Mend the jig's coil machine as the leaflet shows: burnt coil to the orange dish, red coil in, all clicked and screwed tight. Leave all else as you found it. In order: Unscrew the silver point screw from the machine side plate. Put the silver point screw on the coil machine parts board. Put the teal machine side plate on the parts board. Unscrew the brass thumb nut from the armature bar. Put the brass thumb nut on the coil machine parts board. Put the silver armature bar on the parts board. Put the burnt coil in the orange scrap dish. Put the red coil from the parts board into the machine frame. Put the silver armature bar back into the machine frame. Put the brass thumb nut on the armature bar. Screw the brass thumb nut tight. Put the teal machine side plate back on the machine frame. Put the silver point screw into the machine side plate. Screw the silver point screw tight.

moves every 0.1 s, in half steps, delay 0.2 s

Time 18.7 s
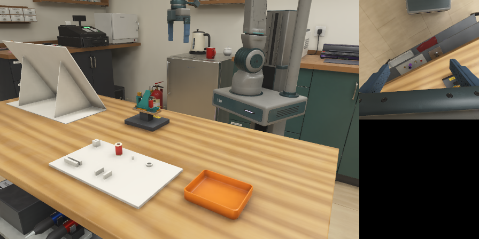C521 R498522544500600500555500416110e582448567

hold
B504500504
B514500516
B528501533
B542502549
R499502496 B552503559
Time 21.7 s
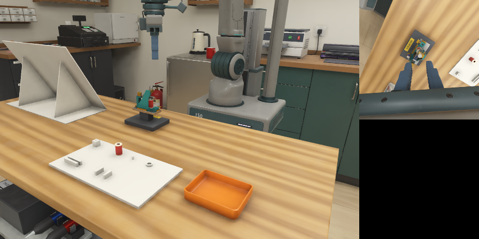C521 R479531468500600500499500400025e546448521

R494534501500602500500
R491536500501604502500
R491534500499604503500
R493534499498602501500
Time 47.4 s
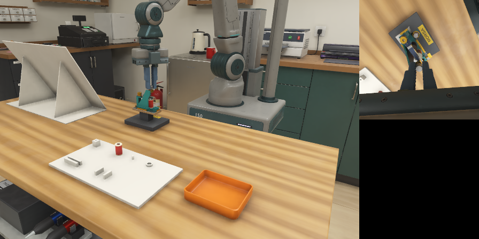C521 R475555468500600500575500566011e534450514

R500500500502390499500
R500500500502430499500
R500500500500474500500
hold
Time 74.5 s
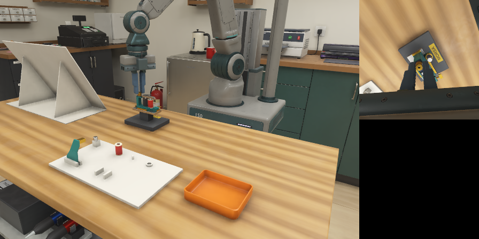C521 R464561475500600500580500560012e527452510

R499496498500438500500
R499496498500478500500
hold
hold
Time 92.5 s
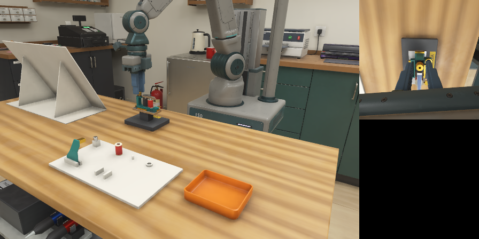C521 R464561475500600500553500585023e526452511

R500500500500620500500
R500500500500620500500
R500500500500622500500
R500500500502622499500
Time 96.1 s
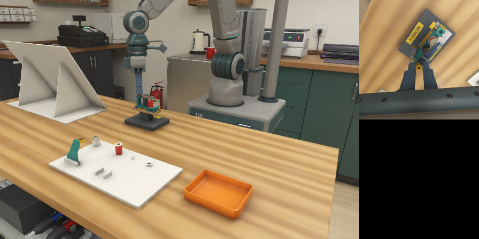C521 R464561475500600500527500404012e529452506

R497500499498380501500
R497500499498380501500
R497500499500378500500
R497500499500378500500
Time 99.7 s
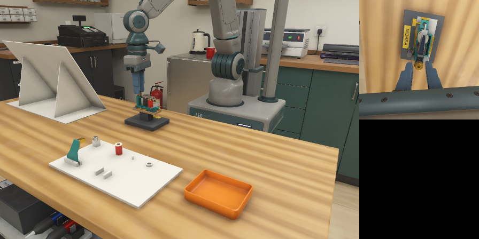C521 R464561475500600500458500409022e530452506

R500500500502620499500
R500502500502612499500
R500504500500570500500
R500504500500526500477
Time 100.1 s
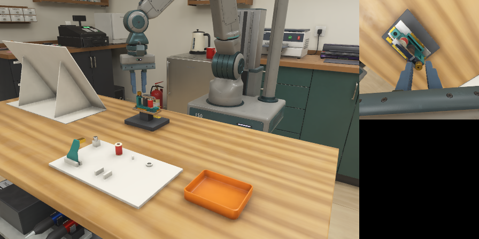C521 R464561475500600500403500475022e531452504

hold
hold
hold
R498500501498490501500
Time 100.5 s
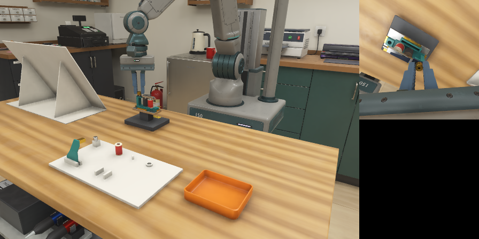C521 R464561475500600500400500496013e531452503

R498500501498450501500
R498500501500406500500
R498500501500386500500
R497500499498380501500
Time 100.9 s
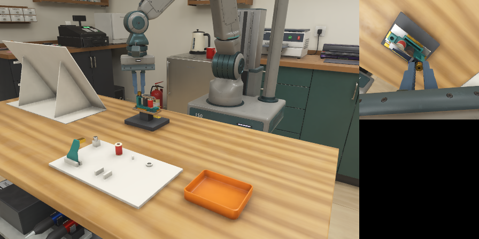C521 R464561475500600500408500462013e530452504

R497500499498378501500
R497500499498378501500
R497500499498380501500
R497500499498380501500
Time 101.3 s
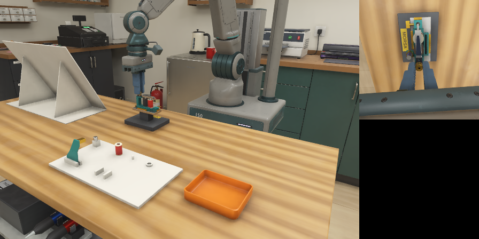C521 R464561475500600500461500408013e529452505

R497500499498378501500
R497500499498378501500
R497500499498378501500
R497500499500380500500
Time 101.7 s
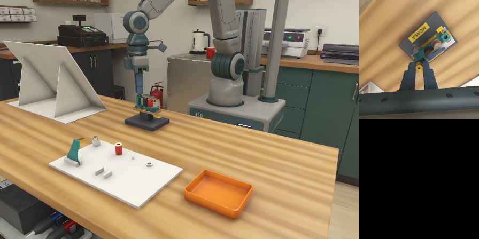C521 R464561475500600500548500412013e528452507

R497500499500380500500
R497500499498378501500
R499500498498378501500
R499498498500380500500
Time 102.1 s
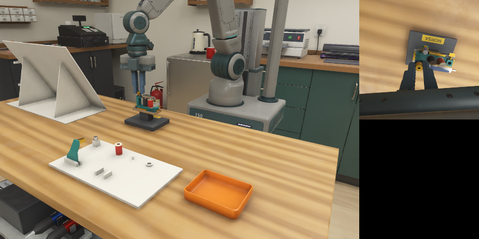C521 R464561475500600500598500482013e528452509

R500496500500380500500
R500496500500380500500
R500496500500380500500
R499496498500388500500
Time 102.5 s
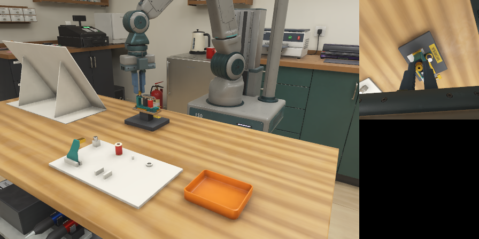C521 R464561475500600500576500565013e527452511

R500496500500430500500
R500498500500474500500
hold
hold
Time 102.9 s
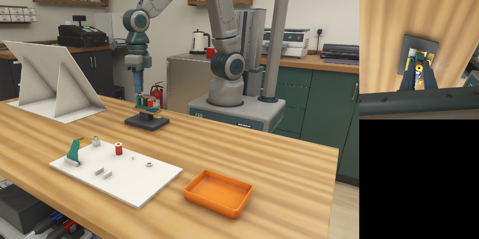C521 R464560475500600500522500598013e527452512

R500486500
R500472496
R501464478
R503464453499502498500
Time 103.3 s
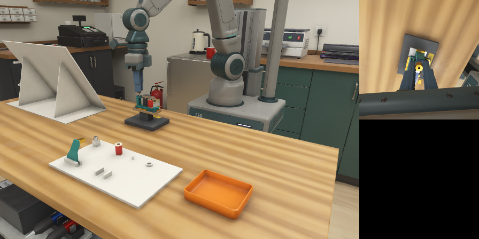C521 R464558475500600500521500598013e527451512

R502478422500506500500
R504496402500506500500
R505512393500506500500
R505520393498506501500
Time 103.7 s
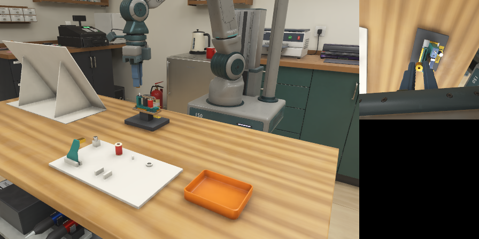C521 R465552462500600500524500597013e527452511

R505526395498506501500
R505528395500506500500
R505532395500506500500
R506534396498506501500
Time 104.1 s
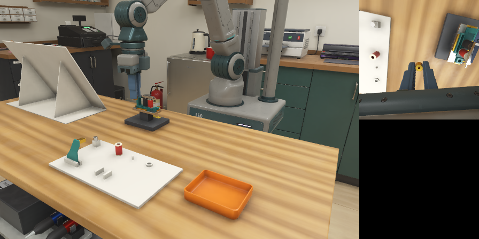C521 R466557440500600500528500596013e520456499

R505536399498506501500
R503538400498506501500e480550426
R503542400498506501500
R506544401498506501500
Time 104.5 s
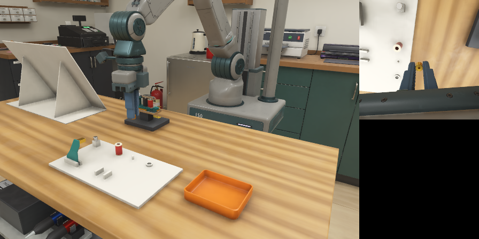C521 R468565415500600500533500594013e512468481

R505546408500506500500
R503548418500504500500
R501540443498502501500
R502526471
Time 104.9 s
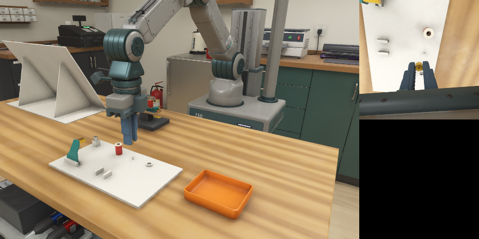C521 R469574397500600501537499593013e509478469

R500512489
R500506496
hold
hold
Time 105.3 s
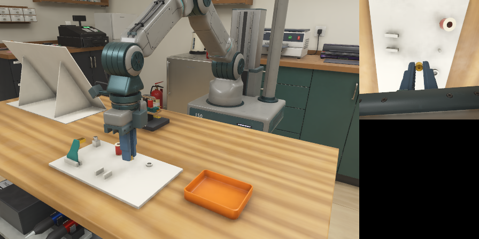C521 R469579391500600500537500593013e508485462

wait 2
R500510500500502500500
R500520500
R500526500
R500524500
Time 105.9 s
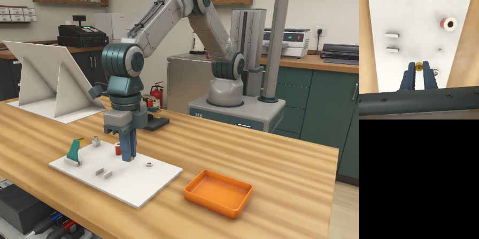C521 R470581391500600500538500593013e508486462

R500518500
R500512500
hold
R500500500500500500510
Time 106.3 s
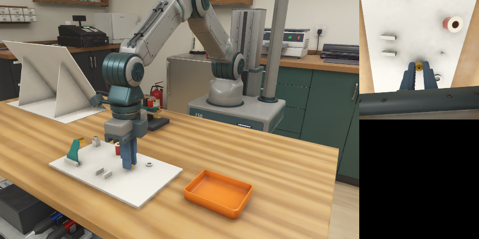C521 R469585391500600500538500592013e507488461

R500500500500500500509
hold
hold
R500498500
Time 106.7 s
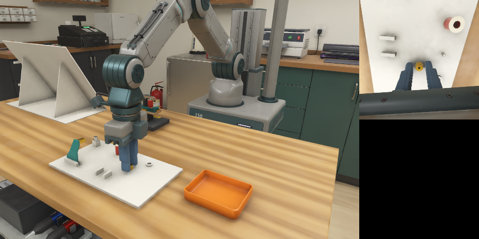C521 R470585391500600500538500593022e507488461

R500488500
R500474504500500500505
R501458517
R502448534500502500500
R503446560500504500500
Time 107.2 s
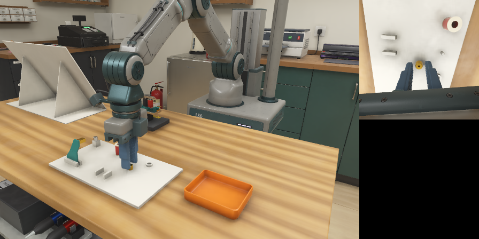C521 R469583391500600500538500593027e507486461

R504448582500506500500
R505454594500506500500
R506458596500506500500
R507464598502506499500
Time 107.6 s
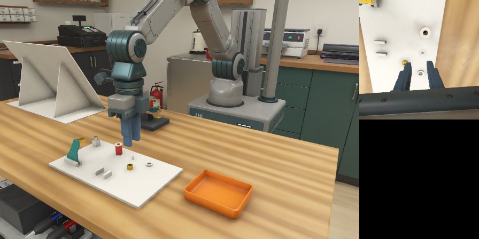C521 R470572402500600499540501591027e511475472

R505466599502508499500
R506468601502508499500
R506470601502506499500
R506474601502506499500
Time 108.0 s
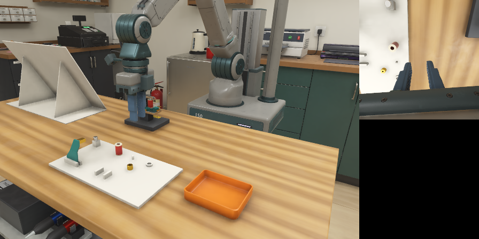C521 R471564423500600499545501589027e516463487

R506476601500506500500
R506478602500506500500
R506482601502506499500
R504488592502506499500
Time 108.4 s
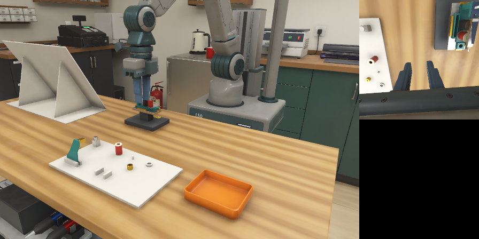C521 R472558445499600499549501587027e524455501

R506496581502506499500
R504502557
R503508531500502500500
R499508513
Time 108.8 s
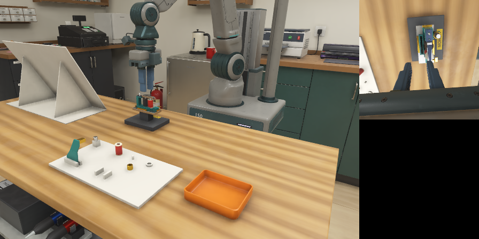C521 R472555465499600499553501585027e532451512

R501504506
hold
R500500500
hold
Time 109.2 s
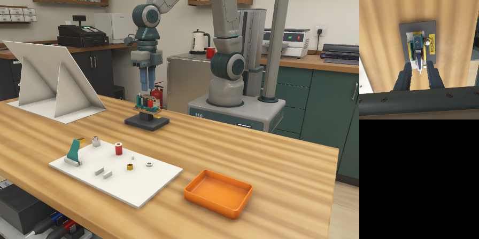C521 R473557469499600499554501584027e533450513

hold
R500508500
R498518501
R498524501501500497500
R500524500
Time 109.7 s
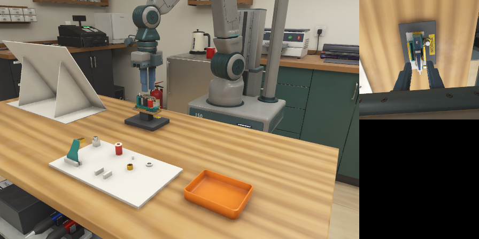C521 R473558469499600499554501584027e533450513

R499520498
R500516500
R500510500
hold
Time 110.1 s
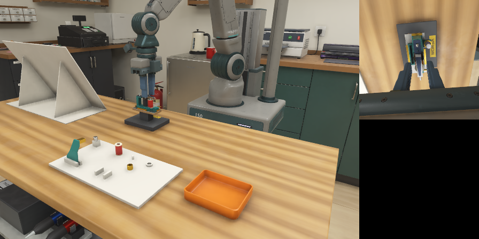C521 R472562469501600500554500584027e530451511

hold
R500500500500500500473
hold
hold
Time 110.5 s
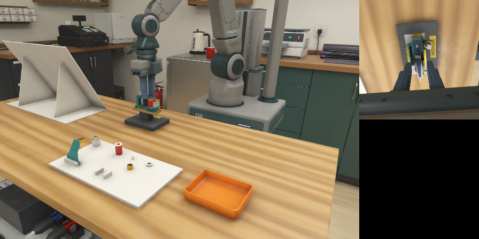C521 R473563469500600500554500584027e529451510

hold
R500496500
R500484500
R499472498
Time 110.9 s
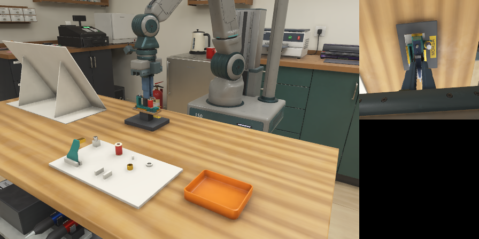C521 R472563469501600500554500584008e529451510

R496466482
R492466462
R483480433
R479494409
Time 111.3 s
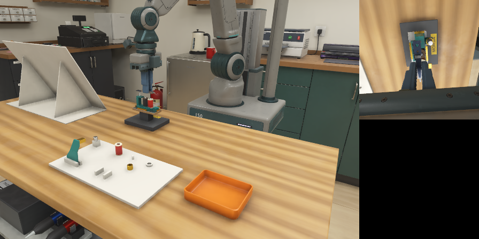C521 R472558467500600500554500584008e531451511

R476508392
R475516391
R475520391
R475524391
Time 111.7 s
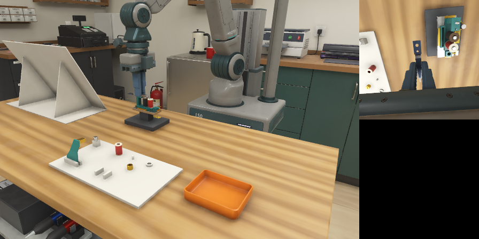C521 R468557447501600500554499584008e524454503

R475526391e461546423
R476528392
R476530392
R475534395498502501500
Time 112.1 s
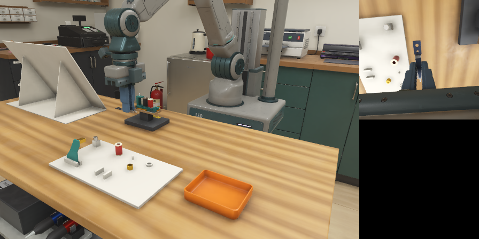C521 R463562424501600500554499584008e514463487

R475536395
R476538397
R478540402
R479542413
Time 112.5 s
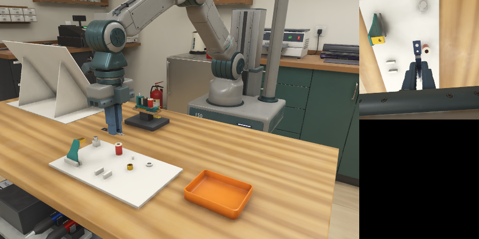C521 R458569401501600500554499584008e506478471

R486536439
R491526465
R496512486
R498506495
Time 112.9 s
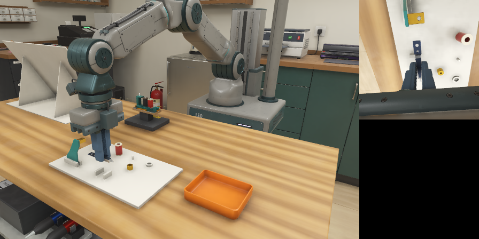C521 R455578385501600500554499584008e502496457

hold
hold
hold
R501512502
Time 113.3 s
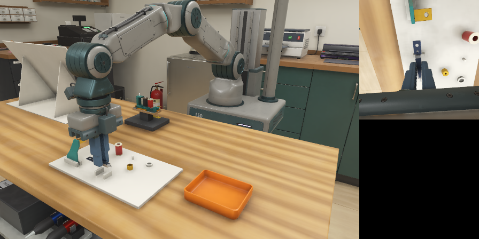C521 R455579384501600500554500584008e501499456

R501524502501500502500
R501524502
R500516500
R500508500
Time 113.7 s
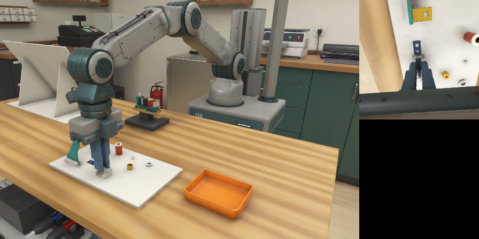C521 R455582384500600500554500584008e501500456

R500504500500500500513
hold
hold
hold
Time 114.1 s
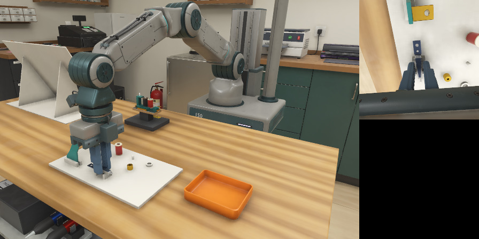C521 R455584384500600500554500584021e501501455

R500496500
R500484500
R500470504500500500509
R504456518
R507448536
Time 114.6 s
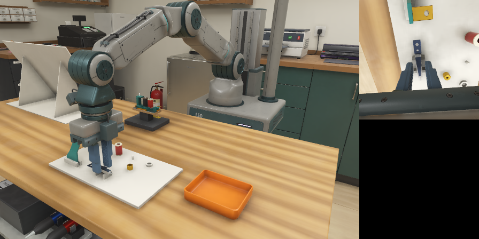C521 R455582384500600500554500584021e501500455

R512446565
R518452588
R520458603
R521464607
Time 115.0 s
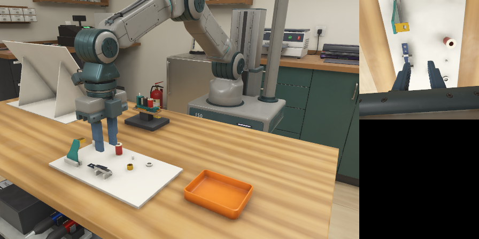C521 R457571394500600500554501584030e503489462

R520468609
R520470609
R520474609
R520478609
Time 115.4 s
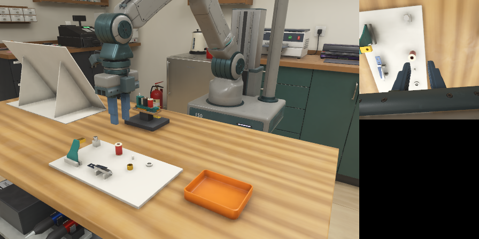C521 R461564417499600499554501584030e509470479

R521480611
R521480611
R521484611
R520488609500498500500
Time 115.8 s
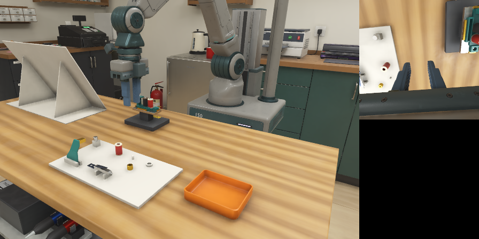C521 R465559441499600499554501584030e517459495

R520494603
R518498593
R512506567
R506510539502500499500
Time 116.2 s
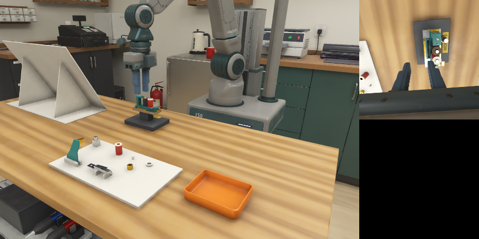C521 R469557463499600499554501584030e527452508

R503508516
R501504506
hold
hold
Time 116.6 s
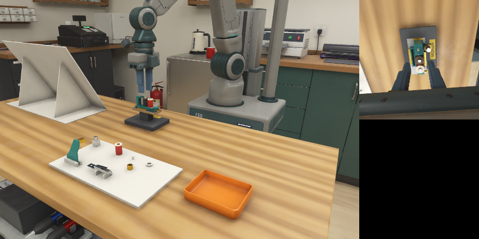C521 R470558471499600500554501584030e531450512

hold
R500514500
R500528500
R500534500
R500532500
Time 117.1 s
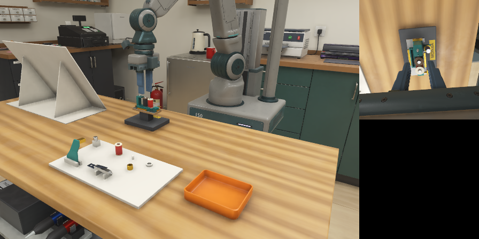C521 R470560471499600500554501584030e530451512

R500530500
R500524500
R501514502
hold
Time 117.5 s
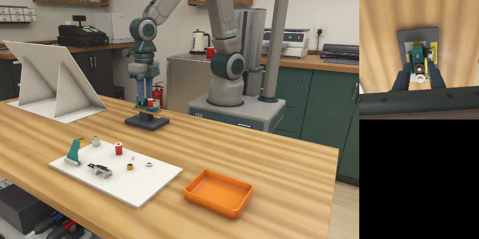C521 R470567471500600500554500584030e527452510

R500500500
R500500500500500500469
hold
hold
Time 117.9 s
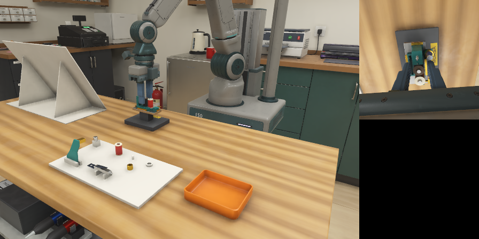C521 R470568471499600500554501584030e526452509

hold
R500496500
R500484500
R500470500
R500458500
